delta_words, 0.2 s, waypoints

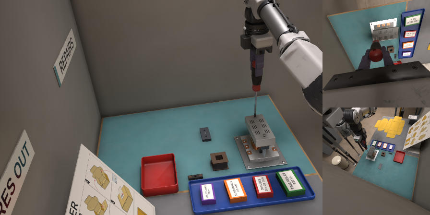R 227 506 965, 0 100 1, 14 1 -99, 31. Base. Camera 785, -7 53 84, 99 13 0

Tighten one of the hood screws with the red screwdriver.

R left 2 down 5 cw 33 close 9 B500500500
